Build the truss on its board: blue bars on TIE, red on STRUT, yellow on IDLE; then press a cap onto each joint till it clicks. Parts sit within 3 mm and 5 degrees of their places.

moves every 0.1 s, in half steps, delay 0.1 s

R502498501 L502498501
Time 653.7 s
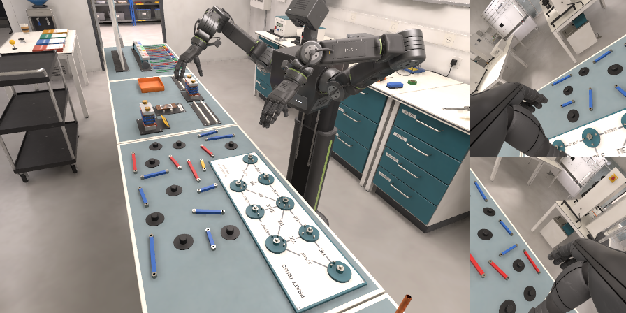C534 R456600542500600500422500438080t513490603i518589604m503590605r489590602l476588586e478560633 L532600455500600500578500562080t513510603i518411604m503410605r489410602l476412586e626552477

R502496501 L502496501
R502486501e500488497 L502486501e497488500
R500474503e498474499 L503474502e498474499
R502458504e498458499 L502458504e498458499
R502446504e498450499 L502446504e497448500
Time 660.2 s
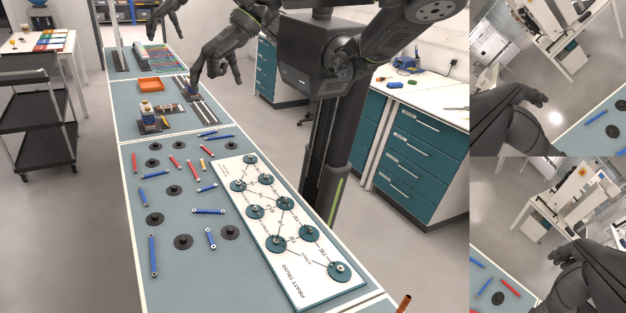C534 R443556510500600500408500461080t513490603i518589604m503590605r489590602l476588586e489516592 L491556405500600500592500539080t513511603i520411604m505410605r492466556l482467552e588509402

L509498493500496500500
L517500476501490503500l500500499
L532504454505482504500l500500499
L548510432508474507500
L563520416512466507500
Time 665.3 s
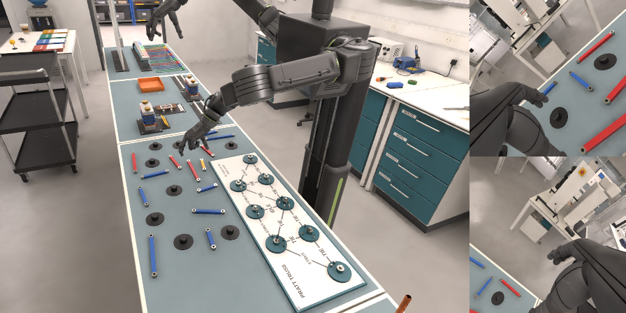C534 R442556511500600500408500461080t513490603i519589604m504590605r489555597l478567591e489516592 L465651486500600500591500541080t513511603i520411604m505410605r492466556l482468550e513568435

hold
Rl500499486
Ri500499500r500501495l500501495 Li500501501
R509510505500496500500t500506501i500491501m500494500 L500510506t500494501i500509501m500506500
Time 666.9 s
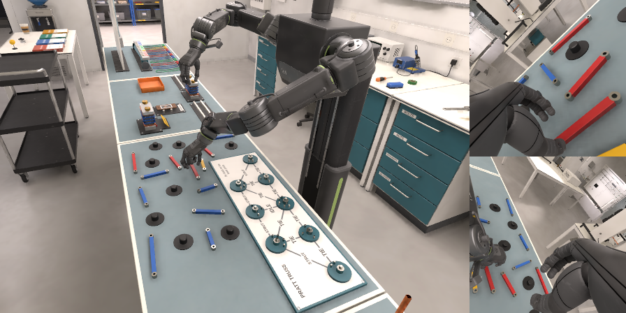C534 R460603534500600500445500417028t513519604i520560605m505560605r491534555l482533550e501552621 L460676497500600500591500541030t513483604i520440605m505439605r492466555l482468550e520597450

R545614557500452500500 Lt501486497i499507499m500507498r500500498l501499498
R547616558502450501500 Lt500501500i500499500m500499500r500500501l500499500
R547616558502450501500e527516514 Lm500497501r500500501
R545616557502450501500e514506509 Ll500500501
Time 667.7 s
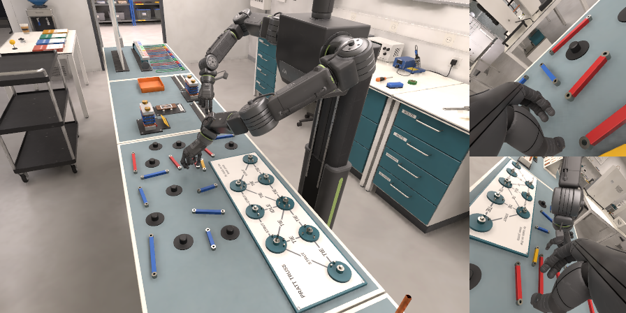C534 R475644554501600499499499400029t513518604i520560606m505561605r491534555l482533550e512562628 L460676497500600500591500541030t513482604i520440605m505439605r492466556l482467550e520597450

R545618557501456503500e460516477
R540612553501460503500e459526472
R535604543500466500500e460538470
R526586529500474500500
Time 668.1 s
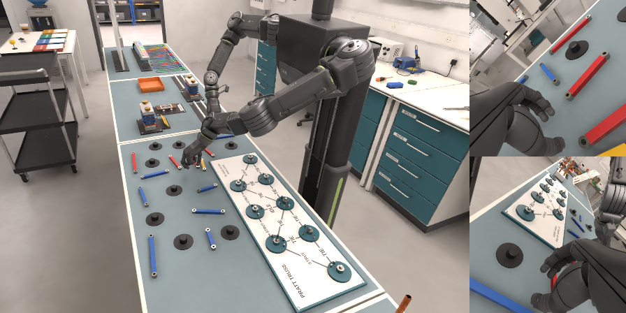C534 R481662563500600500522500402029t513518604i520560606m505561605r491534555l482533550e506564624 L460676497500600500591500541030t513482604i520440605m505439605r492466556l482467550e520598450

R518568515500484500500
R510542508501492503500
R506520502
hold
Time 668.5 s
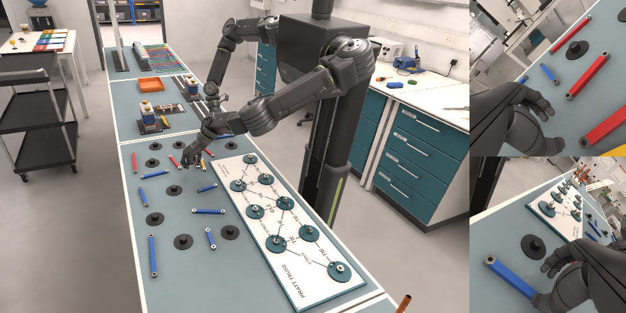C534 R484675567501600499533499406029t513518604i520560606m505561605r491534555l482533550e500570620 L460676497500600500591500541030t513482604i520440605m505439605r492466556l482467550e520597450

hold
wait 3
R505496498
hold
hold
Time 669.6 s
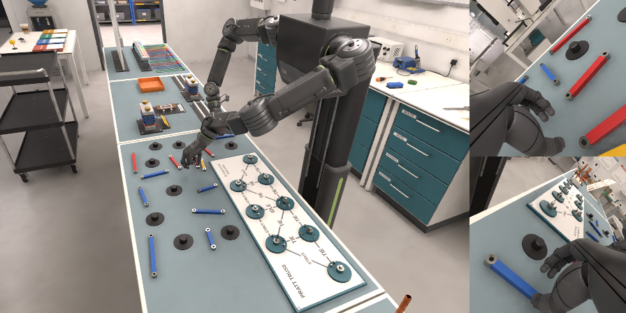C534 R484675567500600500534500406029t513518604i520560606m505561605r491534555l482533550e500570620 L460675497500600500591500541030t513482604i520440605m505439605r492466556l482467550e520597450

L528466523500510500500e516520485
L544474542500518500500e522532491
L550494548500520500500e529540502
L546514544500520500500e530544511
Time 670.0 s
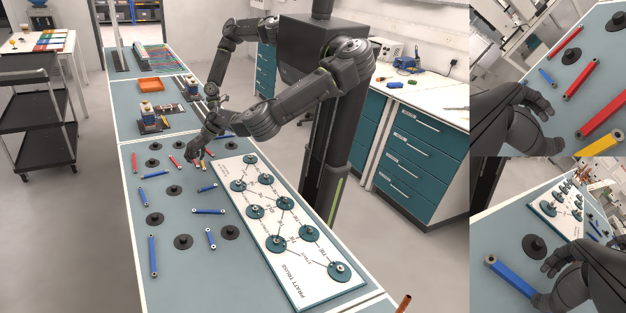C534 R484675567500600500534500406029t513518604i520560606m505561605r491534555l482533550e500570620 L464671502500600500594500535030t513482604i520440605m505439605r492466556l482467550e522600447

L531528531e529540515
L518530515502508501500e522532515
L507520505
hold
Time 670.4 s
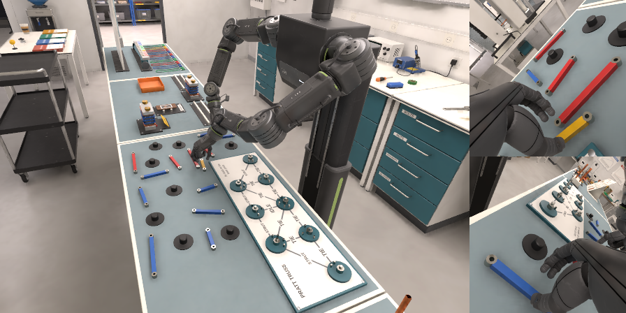C534 R484675567500600500534500406029t513518604i520560606m505561605r491534555l482533550e500570620 L469674507500600500596500528030t513482604i520440605m505439605r492466556l482467550e527607449

hold
hold
L503516503500502500500e510514512
L504530506e520526522
L504540506e525532526
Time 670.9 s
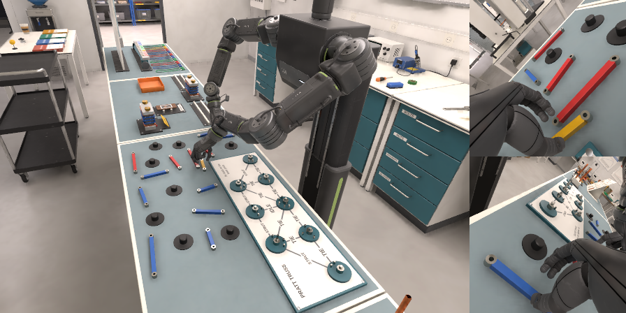C534 R484675567500600500534500406029t513518604i520560606m505561605r491534555l482533550e500570620 L469676507500600500596500527030t513482604i520440605m505439605r492466556l482467550e528608450

L504532501499500502500e521526523
L504522499
hold
L505518498
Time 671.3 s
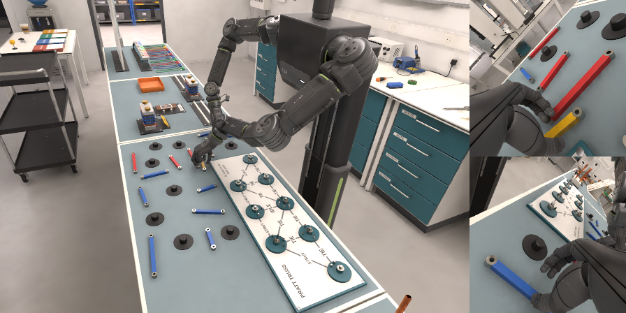C534 R485675567500600500534500406029t513518604i520560606m505561605r491534555l482533550e500570620 L469680508499600500596501527029t513482604i519440604m505440604r492466556l482467550e532612453

Li501499501
Li501498502m500498502
Lt500495500i498500501m498501501
Lt501487500i498500501
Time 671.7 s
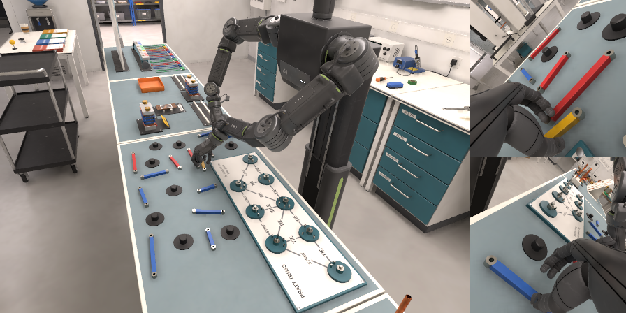C534 R485675567500600500534500406029t513518604i520560606m505561605r491534555l482533550e500570620 L469680508498600500596502527029t513482604i519441604m505441604r492466556l482467550e532613453

Lt501487500i499501500m498506501
Lt501486499m498506501
Lt501491499m498506501
Lm499501501
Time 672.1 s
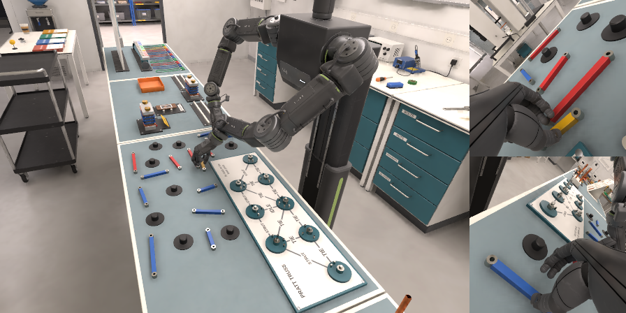C534 R485675568500600500534500406029t513518604i520560606m505561605r491534555l482533550e500570620 L469680508498600500596502526016t514471604i518442604m503442604r492466556l482467550e532613453

Lm500499501
L508516496499500496500i500499501
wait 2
Lm500500501
L506518496
L502524494500500494500t500501500i500499500m500499500
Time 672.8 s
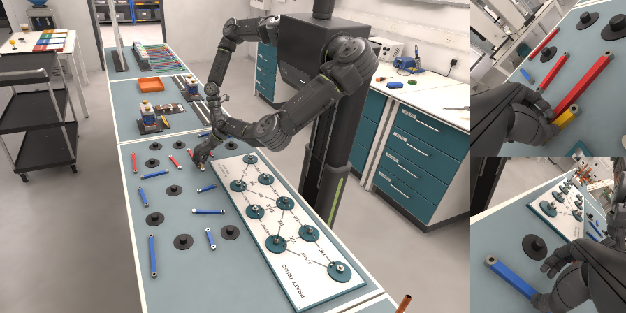C534 R485675567500600500534500406029t513518604i520560606m505561605r491534555l482533550e500570620 L469680508498600500597502526006t514464604i518443604m502447604r492466556l482467550e532613453

L498532493501500492500t500502500i500498500m500498500e506508517
L498532493t500503500i500497501m500496501e506510517
Lt500503500i500495502m499494502
Lt500509501i500489503m499489503
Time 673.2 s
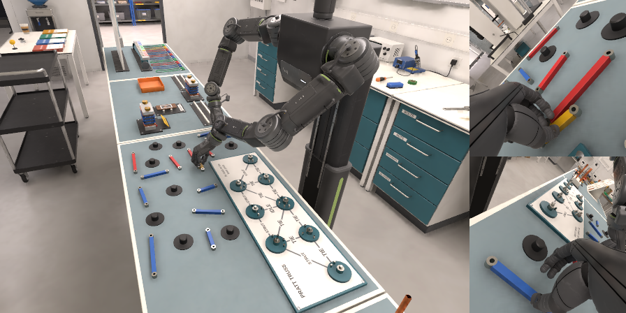C534 R485675567499600500534500406029t513518604i520560606m505561605r491534555l482533550e500570620 L468681508499600501597500526006t514466603i518445601m503449602r492466556l482467550e532613454

Lt499517501i501485504m500485504
Lt499520501i502482504m502482504
Lt499512500i502480504m502481505
Lt500492500i500499503m501498503
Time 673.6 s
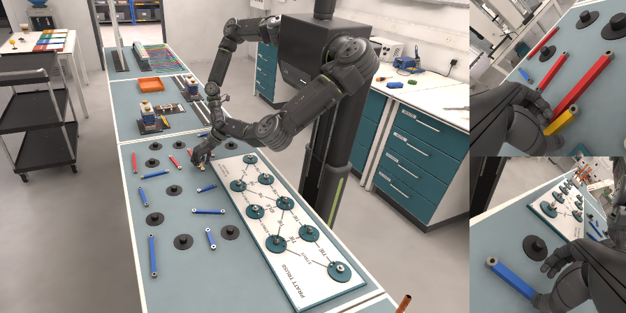C534 R485675567499600500534500406029t513518604i520560606m505561605r491534555l482533550e500570620 L468681508499600501597500526022t513480604i518445601m503445601r492466556l482467550e532613454

Lt500488501i499504501m500507501
Lt500488500i499505500
Lt501487499
Lt502487498
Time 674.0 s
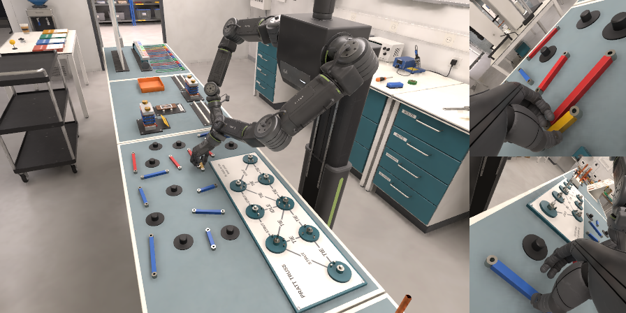C534 R484675567500600500534500406029t513518604i520560606m505561605r491534555l482533550e500570620 L467681508499600500597501526012t513474605i518449600m504449600r492466556l482467550e532613455

Lt502483496
Lt501484496i500499501m500500501
hold
Li500500501m500502501
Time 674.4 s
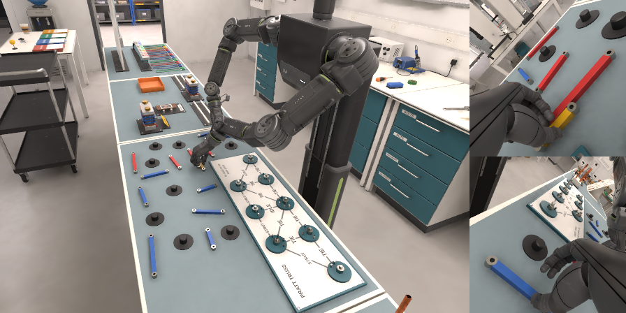C534 R485675567499600500534500406029t513518604i520560606m505561605r491534555l482533550e500570620 L467681508500600500597500526009t515470605i518449600m504448600r492466556l482467550e532613455

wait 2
Lt500493498i500500501m500501501
L507524494499498496500t500500499i500501500m500501500
L507526494499492496500t500501500i500499500m500499500
L507526494499486496500t500501500i500497501m500498501
L507524494499480496500t500501500i500495503m500496503
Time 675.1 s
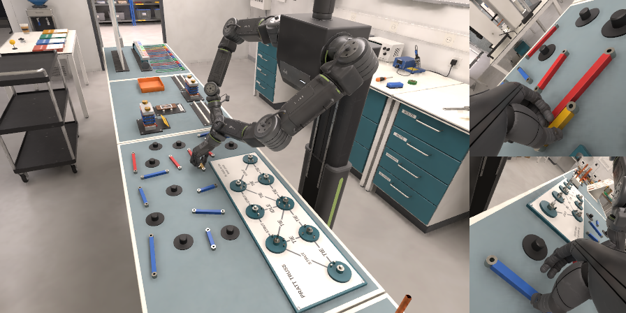C534 R485675567500600500534500406029t513518604i520560606m505561605r491534555l482533550e500570620 L467682508500600500596500527010t515472606i518451597m504448598r492466556l482467550e532613455

L507526492497478497500t500502500i500493504m500495504
L505526491497480497500t499509499i501484507m500486508
L505528491499484496500t498511498i502478508m501484507
L506528489499490496500t498508499i503470509m502478510
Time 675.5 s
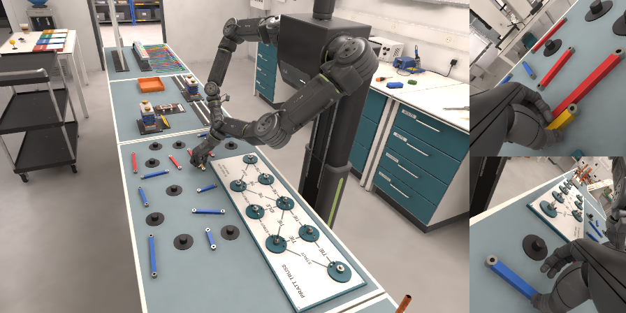C534 R485675568499600500534500406029t513518604i520560606m505561605r491534555l482533550e500570620 L467682508500600499593500537013t514475606i518452596m504448597r492466556l482467550e532614459

Lt499503499i503468508m502475509
Li503466507m502474509
L496536488i504463504m502472508
L494538487i504463501m502473506
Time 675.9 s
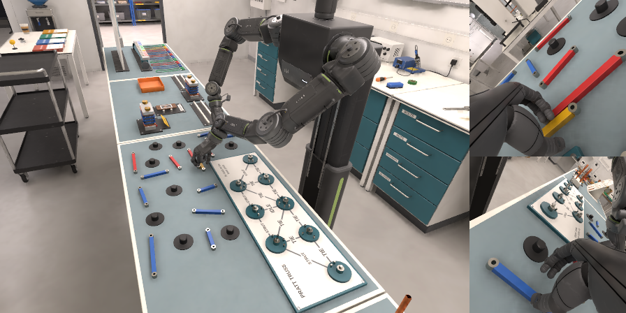C534 R486675568499600500534500406029t513518604i520560606m505561605r491534555l482533550e500570620 L469681508500600499591500541025t513483604i518448600m505443600r492466556l482467550e532614460

Li504467497
Li502477495m502487506
Li499498500m501491507
Li498507502m502493507
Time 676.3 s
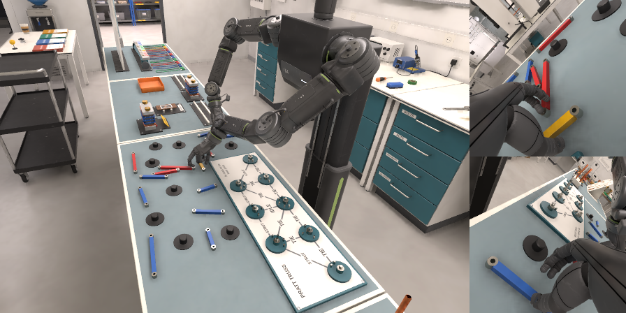C534 R485675568499600500534500406029t513518604i520560606m505561605r491534555l482533550e500570620 L467681508498600497591503541051t513482604i523411603m505426601r492466556l482467550e532614461

Li497520504m501495508
Lt501490500i495505502m498504503
Lt501486500i496505502m498504503
Lt501486500i497511502m499502502
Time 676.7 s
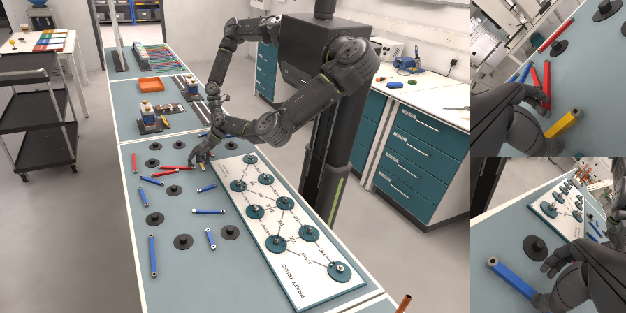C534 R485675568499600500534500406029t513518604i520560606m505561605r491534555l482533550e500570620 L467681508497600496591504541049t513482604i522414604m506428602r492466556l482467550e532614461

Lt501488499i499507501m500503502
hold
hold
hold
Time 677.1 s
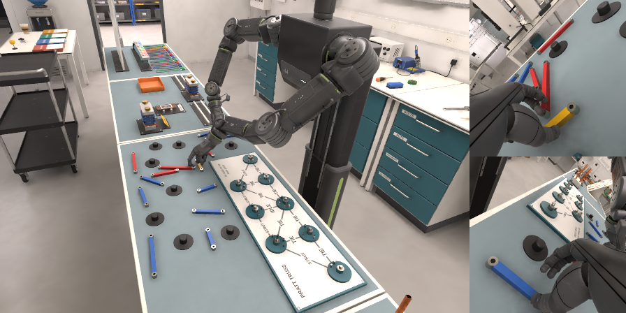C534 R485675568499600500534500406029t513518604i520560606m505561605r491534555l482533550e500570620 L467681508496600497591505540033t514466604i519413603m504427601r492466556l482467550e532614460

Lm500502502
Li500505501
hold
Lm500502502
hold
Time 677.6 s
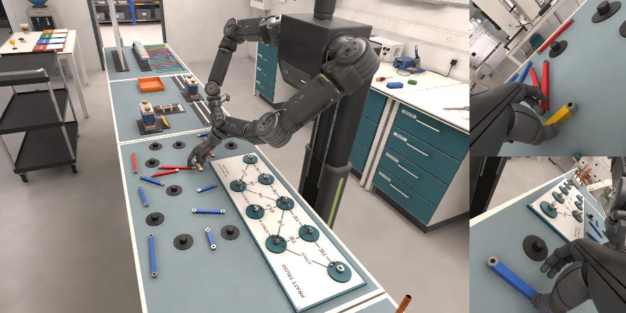C534 R485675568499600500534500406029t513518604i520560606m505561605r491534555l482533550e500570620 L467682508496600497591505540032t515464603i519411602m504427600r492466556l482467550e533614460

Lm500501502
Li500505502
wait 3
Lm500501502
Li500505501
hold
hold
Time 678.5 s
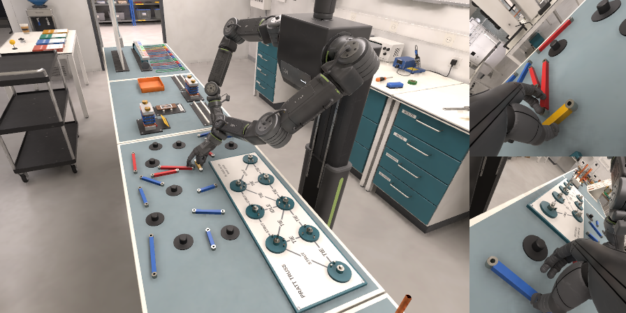C534 R485675568499600500534500406029t513518604i520560606m505561605r491534555l482533550e500570620 L467682508497600497591504541035t515464603i520405600m505426597r492466556l482467550e533614460

hold
Lm500501502
Li500504502
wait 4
Li500504502m500501502e496496505
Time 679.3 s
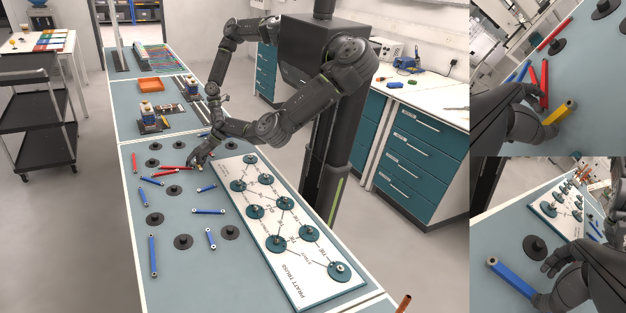C534 R485675568499600500534500406029t513518604i520560606m505561605r491534555l482533550e500570620 L467683508497600497591504541037t515464603i520402599m505426596r492466556l482467550e533614460

Le482482502
Le468468501
Le459458502
Le457454506
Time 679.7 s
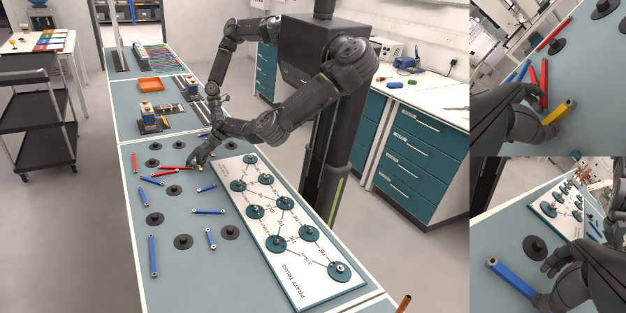C534 R485675568499600500534500406029t513518604i520560606m505561605r491534555l482533550e500570620 L468683508497600497591504541038t515464603i520401598m505424595r492466556l482467550e530612460

L502512490m500501502
L502492490504502489500t500498499i500503502
L511470481504512489500e500492449
L527448467503524491500t499500500e509494412
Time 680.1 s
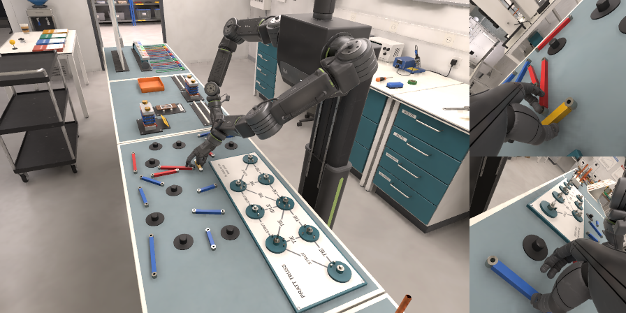C534 R485675568500600500534500406029t513518604i520560606m505561605r491534555l482533550e500570620 L468683508498600498591503540038t515463603i521401598m505425595r492466556l482467550e524605459

L548442451504536495500t500501500
R507496498500498500500 L565458439503542499500t500502501
L572478433502544501500
L573492433503546499500
